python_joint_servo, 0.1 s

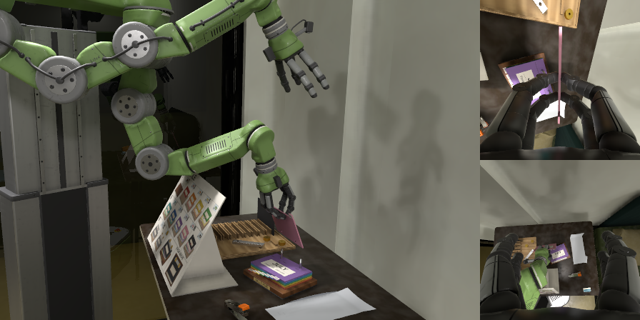R joints -56 57 48 16 151 107 -127, 465 405 563, 23 50 -83, 87 -48 -5, 126, tips 18 -74 147, 18 74 147, -18 74 147, -18 -74 147. L joints 34 -17 26 103 128 116 -8, 368 464 188, 12 36 -93, 36 85 38, 0, tips 18 6 146, 18 -7 146, -18 -7 146, -18 6 146. Torso joints 812. Base. Camera 1063 -484 578, -66 72 -20, 73 68 2
right.servo_j([-0.971, 1.003, 0.830, 0.287, 2.639, 1.867, -2.219])
right.gripper.move(0.126)
right.move_thumb(0.018, -0.074, 0.147)
right.move_index(0.018, 0.074, 0.147)
right.move_middle(-0.018, 0.074, 0.147)
right.move_ring(-0.018, -0.074, 0.147)
left.servo_j([0.596, -0.293, 0.454, 1.806, 2.232, 2.024, -0.147])
left.gripper.move(0.000)
left.move_thumb(0.018, 0.006, 0.146)
left.move_index(0.018, -0.007, 0.146)
left.move_middle(-0.018, -0.007, 0.146)
left.move_ring(-0.018, 0.006, 0.146)
torso.move(0.812)
base.move(0.000, 0.000, 0.000)

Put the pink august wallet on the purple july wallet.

left.servo_j([0.342, -0.271, 0.353, 1.802, 2.090, 1.825, 0.287])
left.move_thumb(0.018, -0.018, 0.131)
left.move_index(0.018, 0.027, 0.122)
left.move_middle(-0.018, 0.028, 0.122)
left.move_ring(-0.018, -0.029, 0.121)
